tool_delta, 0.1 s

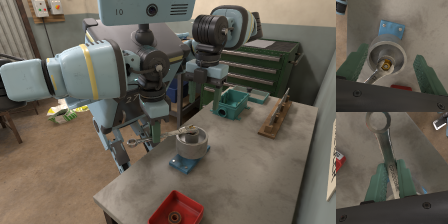R -41 340 452, 0 100 0, -36 0 93, 17. L 107 282 546, 0 100 1, 80 0 -61, 70. Base. Camera 1323, -1 50 86, 100 1 0

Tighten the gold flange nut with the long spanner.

R497513499499499511483 L501500500500500500500 B500500500
